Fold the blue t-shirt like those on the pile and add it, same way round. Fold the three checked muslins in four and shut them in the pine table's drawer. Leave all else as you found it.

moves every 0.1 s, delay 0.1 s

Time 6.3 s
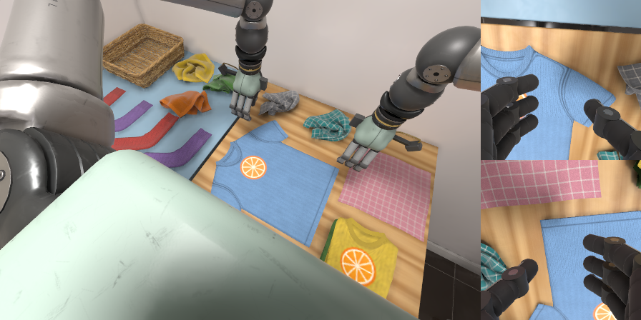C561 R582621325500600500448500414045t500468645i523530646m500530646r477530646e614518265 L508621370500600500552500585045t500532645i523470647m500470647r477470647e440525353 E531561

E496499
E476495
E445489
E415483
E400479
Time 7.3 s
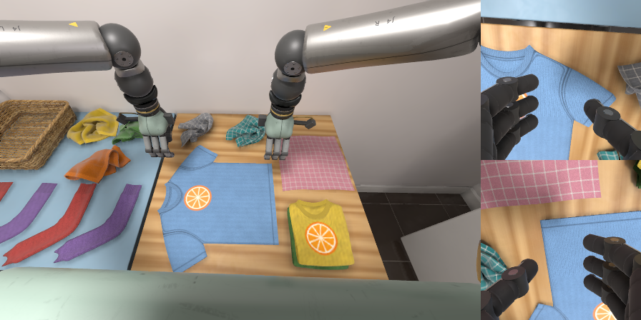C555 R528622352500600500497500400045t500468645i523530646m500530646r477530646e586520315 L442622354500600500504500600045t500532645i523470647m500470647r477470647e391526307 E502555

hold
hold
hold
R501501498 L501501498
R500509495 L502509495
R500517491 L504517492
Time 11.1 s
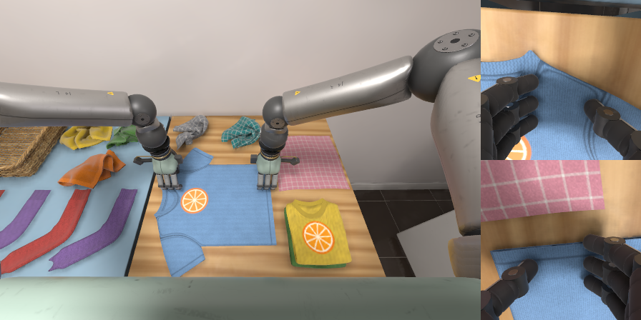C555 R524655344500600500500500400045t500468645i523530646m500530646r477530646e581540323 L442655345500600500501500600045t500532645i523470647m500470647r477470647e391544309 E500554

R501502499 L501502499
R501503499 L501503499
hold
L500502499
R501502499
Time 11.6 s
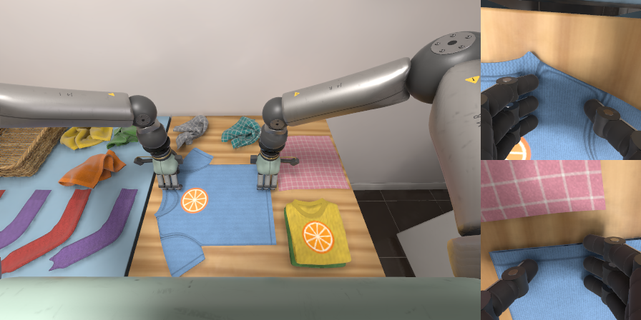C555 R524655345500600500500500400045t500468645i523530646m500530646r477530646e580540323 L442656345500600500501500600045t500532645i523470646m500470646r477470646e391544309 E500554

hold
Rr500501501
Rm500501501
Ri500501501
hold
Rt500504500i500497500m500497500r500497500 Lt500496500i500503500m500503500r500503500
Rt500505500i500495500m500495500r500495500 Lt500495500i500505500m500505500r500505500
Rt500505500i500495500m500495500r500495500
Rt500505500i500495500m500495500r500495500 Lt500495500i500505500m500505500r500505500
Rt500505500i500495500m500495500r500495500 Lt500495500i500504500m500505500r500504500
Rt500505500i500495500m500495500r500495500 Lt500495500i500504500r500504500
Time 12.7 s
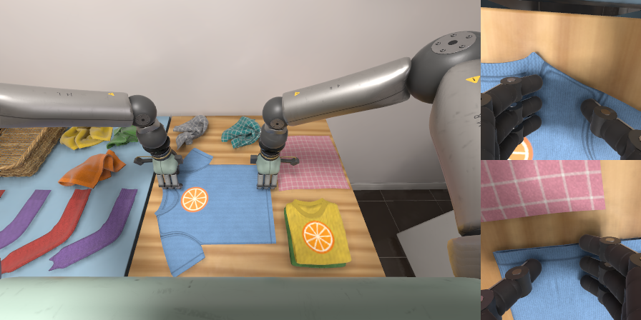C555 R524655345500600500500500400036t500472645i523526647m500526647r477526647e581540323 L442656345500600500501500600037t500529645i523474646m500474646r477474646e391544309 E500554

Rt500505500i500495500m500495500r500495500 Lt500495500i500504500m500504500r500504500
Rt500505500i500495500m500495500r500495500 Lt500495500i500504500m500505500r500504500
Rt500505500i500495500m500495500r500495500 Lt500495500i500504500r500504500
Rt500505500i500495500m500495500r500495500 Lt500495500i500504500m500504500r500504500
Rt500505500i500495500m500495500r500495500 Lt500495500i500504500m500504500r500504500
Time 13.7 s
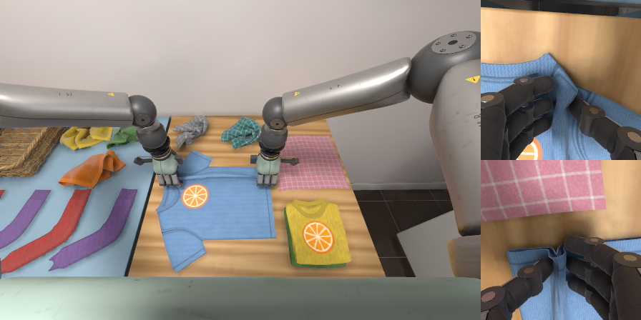C555 R524655345500600500500500400011t500484645i523512646m500512646r477513646e581540323 L442656345500600500501500600014t500517645i523485646m500485646r477485646e391544309 E500554

Rt500505500i500495500m500495500r500495500 Lt500496500i500504500m500504500r500504500
R501502499t500505500i500495500m500495500r500495500 Lt500496500i500504500m500504500r500504500
Rt500505500i500495500m500495500r500495500 Lt500496500i500504500m500504500r500504500
Rt500501500i500495500m500494500r500495500 Lt500496500i500504500m500504500r500504500
Ri500495500m500499499r500495500 Lt500496500i500504500m500504500r500504500
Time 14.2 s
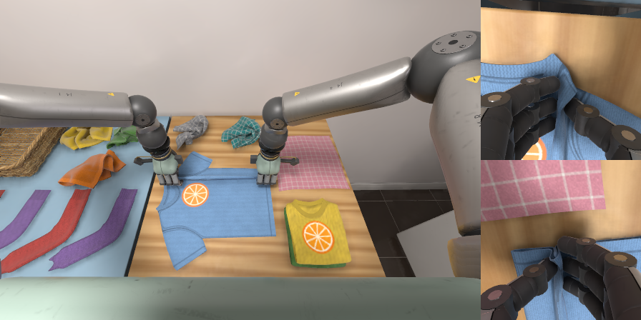C555 R524655345500600500500500400002t500488646i523506647m500508647r477506647e581540323 L442656345500600500501500600004t500512645i523490646m500490646r477490646e391544309 E500554

Rt500507497i500497499m500495498r500497499 Lt500495500i500504500m500505500r500504500
Rt500519491i500493496m500489495r500492496 Lt500501500i500504500m500506500r500504500
Rt500528484i500488493m500483492r500488493 Li500504500m500501499r500505500
Rt500530482i500488493m500481492r500487493 Lt500500499i500505500m500501499r500505500
Rm500481491 L500502499i500505500r500505500
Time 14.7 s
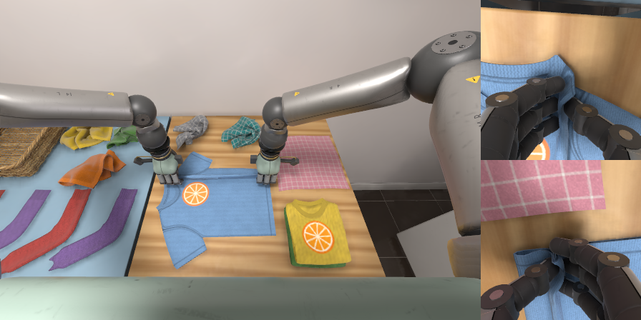C555 R524655345500600500500500400000t500491645i523497644m500508647r477499645e580540323 L442655345500600500501500600002t500512645i523495647m500492647r477494647e391544309 E500554

Lt500489495i500504497m500507497r500505497
Ri500499500r500493496 Lt500478489i500509494m500513495r500510494
Lt500470482i500513492m500518492r500514492
hold
Lt500472483i500508496
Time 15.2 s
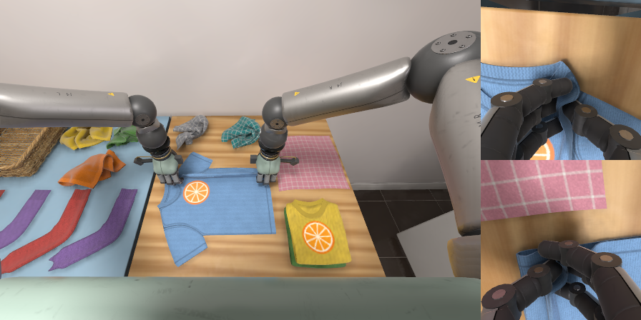C555 R524655344500600500500500400000t500493644i523489640m500510647r477496643e580540323 L442656345500600500501500600001t500510644i523502643m500491647r477499645e391544309 E500554

L500502499
Lr500510494
R502503498 Li500501500
hold
hold
hold
L500503498
hold
L500502498
hold
R501502498
hold
hold
hold
R502503498
hold
R502502498
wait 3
R502492498 L499492498
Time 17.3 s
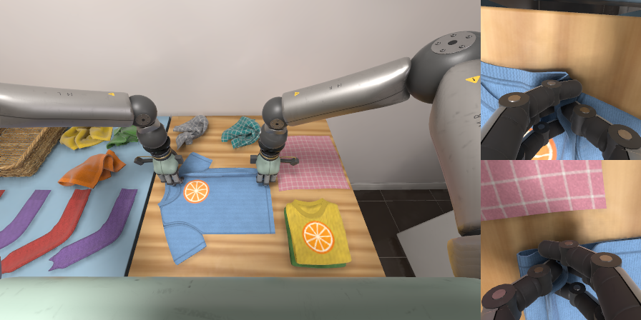C555 R524655344500600500500500400000t500493644i523489640m500510647r477496643e581540323 L442656345500600500501500600001t500509644i523509640m500490647r477501644e391544309 E500554

R502482498 L499482498
R502476500m500478491 L499475500
R502476501 L500474500
R502476502501500499500 L500475502501499501500m500522491r500510495
R502476503m500476490 L500476503
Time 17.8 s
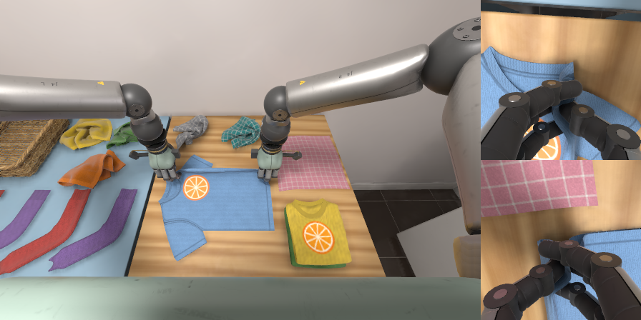C555 R524646344500600500500500400000t500496643i523489640m500512648r477496643e583534321 L442646345500600500501500600000t500507644i523510640m500489648r477501644e389539307 E500554

R501475504502501500500 L500476504501500500500
R501476504 L499476504502500500500m500523490
R501476504501500500500 L500475504
R501476504502500500500t500523485e499484495 L500475504501500500500
R501476504 L500476504502500500500e502486497
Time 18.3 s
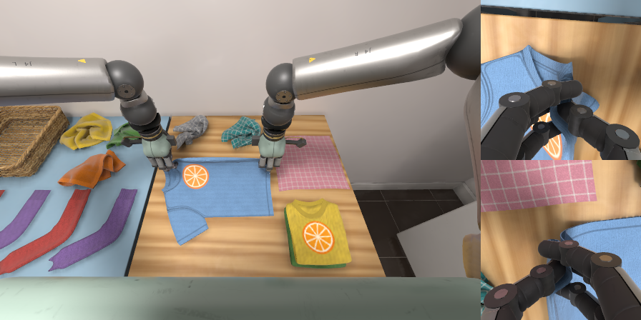C555 R524633347500600503499503400000t500496643i523489640m500512649r477496643e584527319 L442633347500600503500497600000t500505643i523510640m500488649r477501644e388533304 E500554

R501476504501500500500 L500476503t500477485
R501476505502500500500 L500476505501500501500
R502477507 L500477507502500501500
R501477509502500500500 L501477508502500500500e505484498
R501477510 L501477509502499500500e507480498
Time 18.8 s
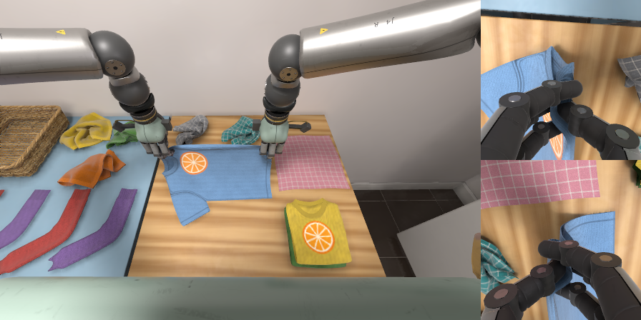C555 R524621350500600506500506400000t500496643i523489640m500513649r477496643e585518316 L442621350500600505501495600000t500505643i523510640m500488649r477501644e388526302 E500554

R501477509502500500500 L500477510502499500500e507483498
R501478509 L500477509502500500500
R501478509502501500500 L500477509502500500500
R501477509 L500477509502500500500
R501477508502500500500 L501477509502500500500
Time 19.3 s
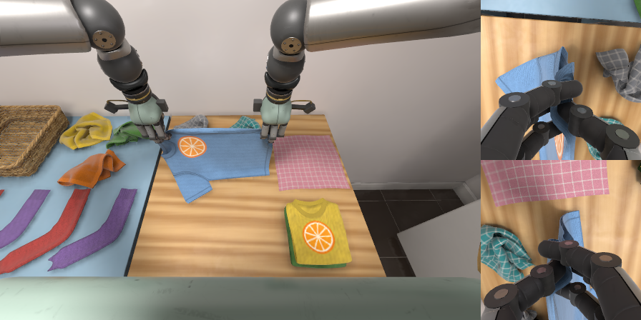C555 R524608356500600509499509400000t500496643i523489640m500513649r477496643e585512313 L442608356500600510500490600000t500505643i523510640m500488649r477501644e390517300 E500554

R501477509503500500500 L501477510e509484499
R501478509 L500477509502500501500e511480498
R501478510502500500500 L500477509e509483497
R501478510 L500478510502500500500
R501479512502500500500 L500479513
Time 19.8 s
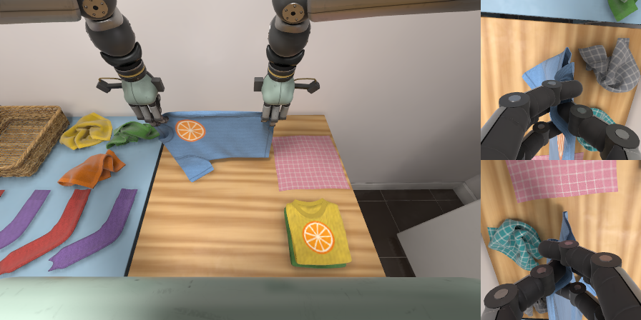C555 R524596362500599513499513401000t500496643i523489640m500513649r477496643e583506311 L442596362500599513501487599000t500505643i523510640m500488649r477501644e394509299 E500554

R501480514 L500480514502500500500
R501482514501500500500 L501481514
R501481514502500500500e487491498 L501481514502499500500
R502481514e485488495 L501480514e515488502
R501481514e484487495 L500480514501500500500e518484500
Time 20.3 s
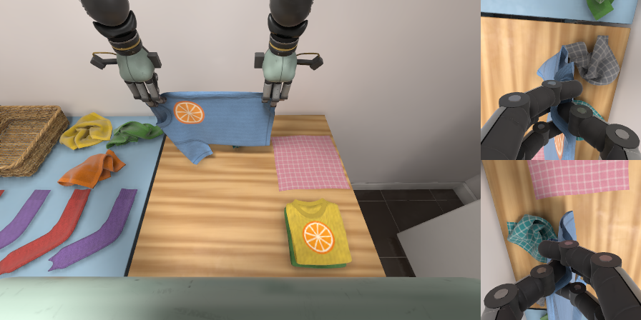C555 R524585369500599515500515401000t500496643i523489640m500513649r477496643e579502309 L442585370500599516500484599000t500505643i523510640m500488649r477501644e399505299 E500554

R501481513502500500500e484491497 L500482513502500500500e517488502
R501488507 L500489508
hold
hold
R502500499
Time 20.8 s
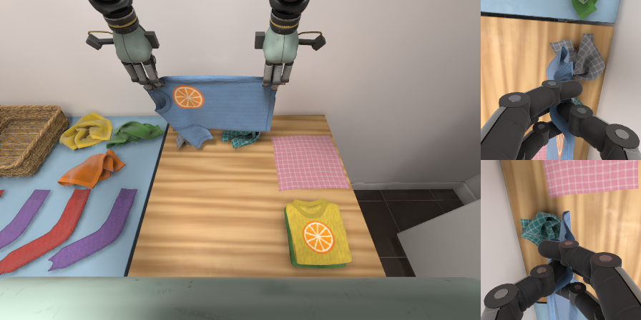C555 R524578375500599517500517401000t500496643i523489640m500513649r477496643e574497307 L442578376500598517500483598000t500505643i523510640m500488649r477501644e404500299 E500554

hold
R501500498 L500500497
R501505492 L501505491
R501512486500501500500 L501511485
R501515482 L500514482
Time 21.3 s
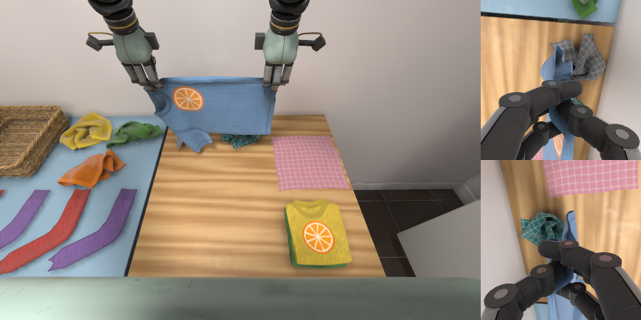C555 R524579374500598517500517402000t500496643i523489640m500513649r477496643e575497306 L442579374500598517500483598000t500505643i523510640m500488649r477501644e403500298 E500554

R500515481 L500515481
R500515482 L500516481
R501516482501500500500 L501516482
R501516482 L500516482501500500500
R501516482 L500516482
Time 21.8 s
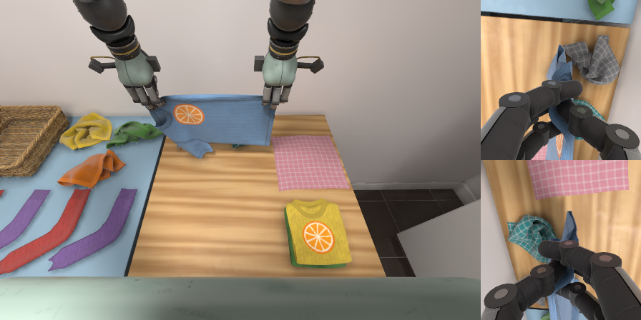C555 R524587365501598518499518402000t500496643i523489640m500513649r477496643e581500307 L442587366500598518500482598000t500505643i523510640m500488649r477501644e396503296 E500554

R501516482501500500500 L500516482
R501516482 L500516482501500500500
R500516482 L500516482
R500516482501501501500 L500516482
R501516482e505504501 L500515482e494505498
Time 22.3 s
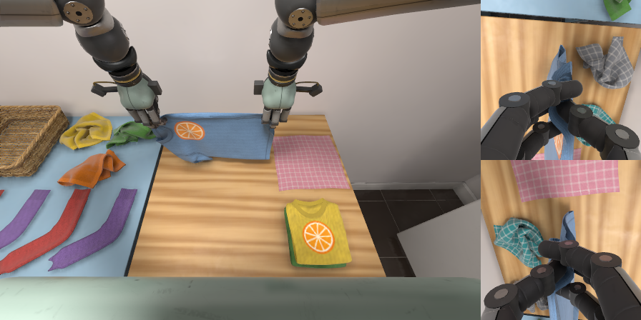C555 R524596357501598519500519402000t500496643i523489640m500513649r477496643e585503308 L442596357500598520501480598000t500505643i523510640m500488649r477501644e390508294 E500554

R501516482r500492496 L500515482501500500500e494504497
R501515482501500500500 L500515482
R501516482 L501515482501500500500
R501516482i500499500 L500516483
R501516483 L500516483
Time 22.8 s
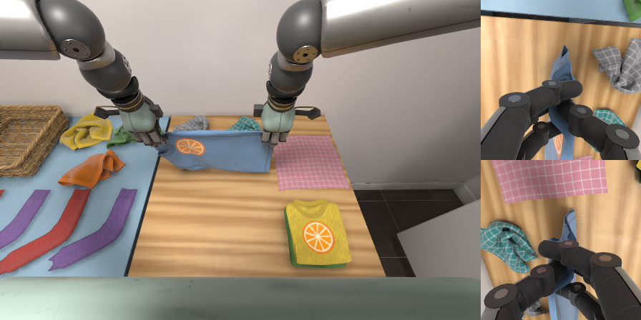C555 R524605348500598521499521402000t500497643i523489640m500513649r477496643e587505309 L442605348500598521501479598000t500505643i523510640m500488649r477501644e386511292 E500554

R501516483501500500500 L500516483501500500500
R501515483 L500515483
R501515483 L500515483
R501515483501500500500 L500516483
R501516483 L501516483501500500500e493517502
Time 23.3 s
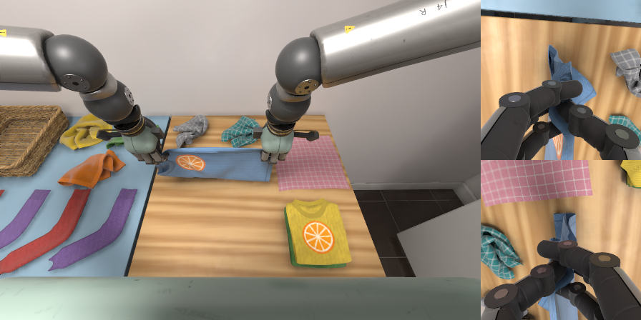C555 R524614339500598522499522402000t500497643i523488640m500513649r477496643e588509311 L442614339500598522501478598000t500505643i523510640m500488649r477501644e382515292 E500554

R501516484 L501515483e493518502
R500516484 L500515483e495513502
R500515483501500500500 L500515484501500500500e497509502
R501515483 L500515484
R501515483 L500515483e497514502
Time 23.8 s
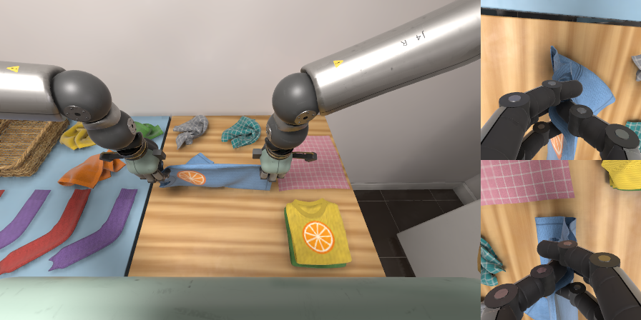C555 R524623331501597523499523403000t500497643i523488640m500513649r477496643e585514314 L442623331500597523501477597000t500505643i523510640m500488649r477501644e379523292 E500554

R501515483 L500515483e495519502
R501516483 L500515483501500500500e496518502
R501516483 L500515483
R501515483 L500515483
R501515483 L501515483
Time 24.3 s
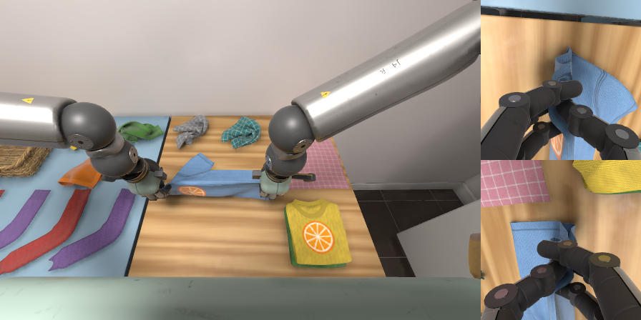C555 R524632322501597524499524403000t500497643i523488640m500513649r477496643e581519318 L442632322500597524501476597000t500505643i523510640m500488649r477501644e377531293 E500554

R501515483e489510506 L501514483
R501515483 L500515483e497516501
R501514484 L501515484e494531499
R501510487 L505511487e492546496
R501507491 L505507492500501499500e489553489
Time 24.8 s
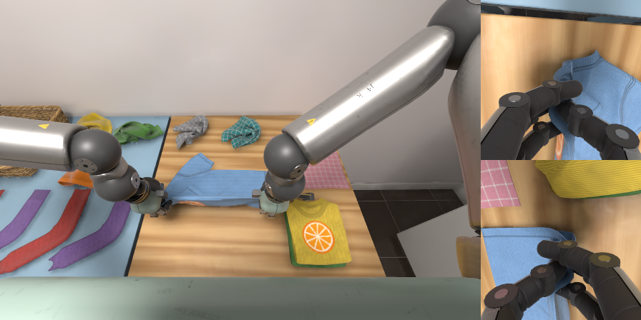C555 R524641313501597524499524403000t500497643i523488640m500513649r477496643e575525321 L442641313500597524501476597000t500505643i523510640m500488649r477501644e376540294 E500554

R501505494m500475489 L499505495500500500500e489550484
R500504494 L495503496e495532487
R501505493 Le498513494
R502504494
R502503496
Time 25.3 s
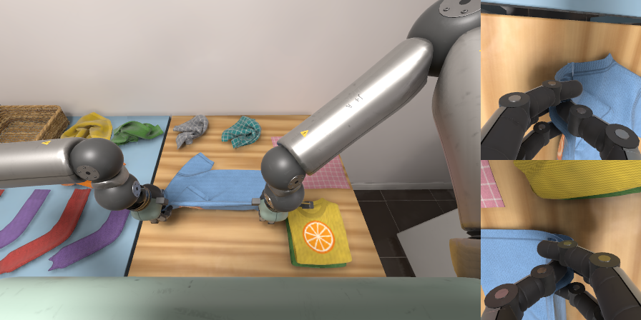C555 R524644310501597524499524403000t500497643i523488640m500513649r477495643e572528323 L442643311500597524501476597000t500505643i523510640m500488649r477501644e372560289 E500554

hold
hold
hold
R501501497499500501500 L501503496498499500500
R501503495496500501500 L502506493495499500500e503498504
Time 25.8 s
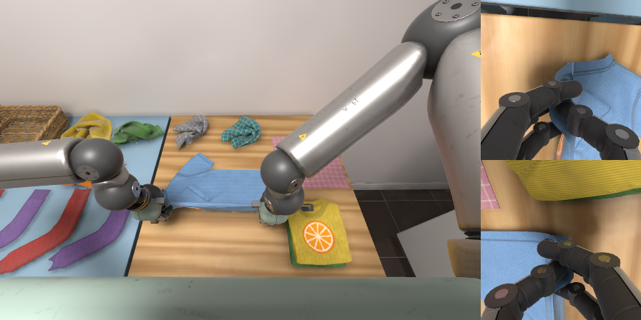C555 R524645309501597523499523403000t500497643i523488640m500513649r477495643e571529323 L442644311500597524501476597000t500505643i523510640m500488649r477501644e372560289 E500554

R501505495495500500500 L503506491494500500500e505494506
R501505495495500500500 L502506492495500500500e503495504
R500504494495500501500 L502507492495500500500e503498504
R500504494494500501500 L501507491494500500500e504498504
R501506493494500500500 L501507492494499500500e503497504
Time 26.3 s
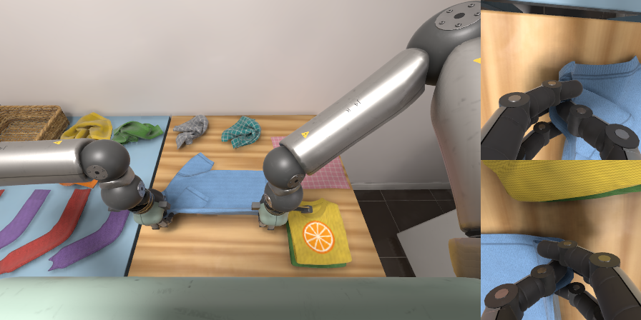C555 R523648306500599515500515401000t500497643i523488640m500513649r477495643e575532323 L442647307500599515501485599000t500505643i523510640m500487649r477501644e373559291 E500554

R501507492495500500500 L501507492495499500500e502498503
R501507492495500500500 L501507492495500500500e503497504
R501507493495501500500 L501506492495500500500e503498504
R501504495 L500503495497500500500
R501501498499500500500
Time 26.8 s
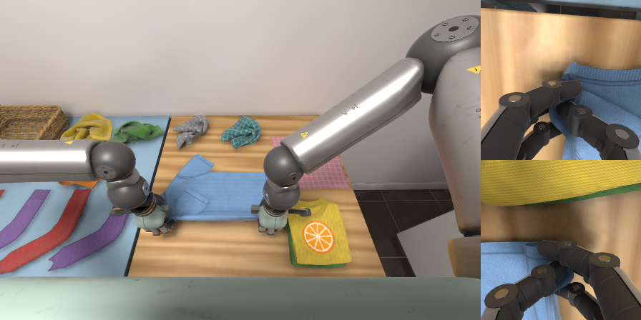C555 R523652303500600505499505400000t500497643i523488640m500513649r477495643e577535323 L443652303500600504500496600000t500505643i523510640m500487649r477501644e375558293 E500554

R501499499
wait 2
Ri500501500r500494496 Lt500478486m500523490r500509495
Rt500510493i500511504m500486494r500504500 Lt500490493i500490504m500513494r500499499
Rt500488500i500528506m500503497r500521503 Lt500510500i500474506m500496497r500483502
Rt500475502i500532506m500514497r500527503 Lt500524502i500469506m500486498r500472502
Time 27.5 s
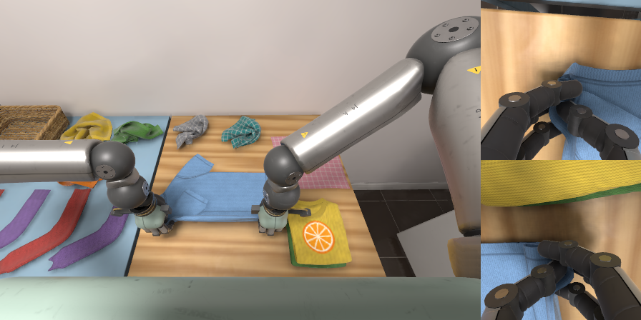C555 R523652302500600504499504400000t500497643i523491640m500513649r477496643e577536323 L443652302500600503500497600000t500505643i523508641m500487649r477501644e375558293 E500554

Rt500472503m500516498r500524503 Lt500527503m500483499r500474502
Ri500518501r500519501 Li500482501
Rt500490501i500511501m500506501r500510501 Lt500510501m500494500r500493500
Rm500501500r500505500 Lt500503500m500499500r500498500
hold
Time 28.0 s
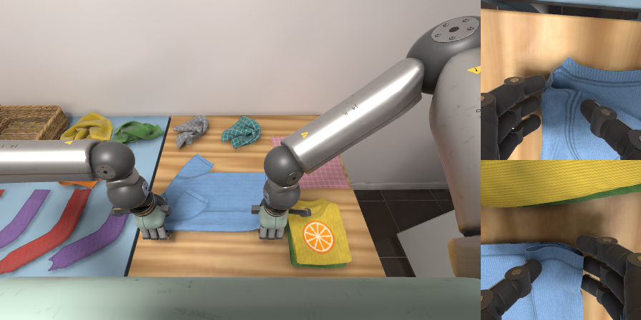C555 R523652302500600504499504400040t500471645i523525646m500528646r477527646e577536323 L442652302500600503500497600041t500530645i523475646m500471647r477472647e375558293 E500554

Ri500501500
hold
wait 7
R501486499499500500500 L500485499499500500500e503484503
R502472499498500500500 L500472499498500500500e503467505
R503468500497500500500 L501468502498500500500e504463504
